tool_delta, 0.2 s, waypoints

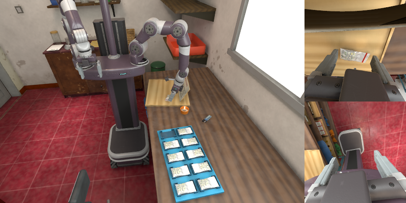R -374 461 865, 0 100 0, -99 0 -10, 94. L 117 744 1024, -31 94 10, -31 0 -95, 86. Base. Camera 785, -3 61 79, 100 4 0

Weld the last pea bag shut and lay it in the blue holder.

R499502500500500500500 L491496496500515500468 B500500500
